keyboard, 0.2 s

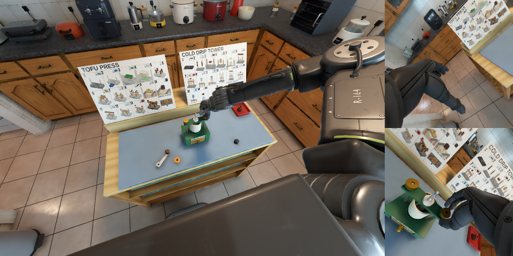R 64 490 429, 2 100 -2, -36 2 93, 30, tips 13 18 105, 20 60 105, 5 60 105, -8 34 51, -18 33 47. L -546 278 45, 0 100 0, 29 0 -96, 81, tips 13 10 103, 18 -89 104, 3 -89 105, -11 -90 102, -24 -88 86. Base. Head -17 54. Camera 1464, 0 81 58, 100 0 0

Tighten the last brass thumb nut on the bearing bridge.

R> s1 q18 x1 ring 0 0 1 little -1 0 2
